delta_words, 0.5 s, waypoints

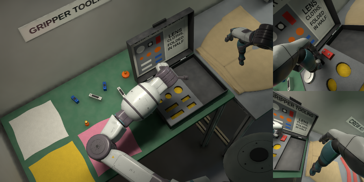R 416 1162 866, 0 100 0, -27 0 96, 119, tips 21 -14 152, 30 130 154, 6 130 155. L 87 1424 871, -2 100 1, 18 2 -98, 16, tips 21 -39 153, 30 -75 154, 5 -76 154. Base. Camera 1490, -4 87 49, 100 4 0

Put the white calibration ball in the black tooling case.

R right 0 L up 1 tipnear 1 cw 1 open 6t500504500i500495500m500496500
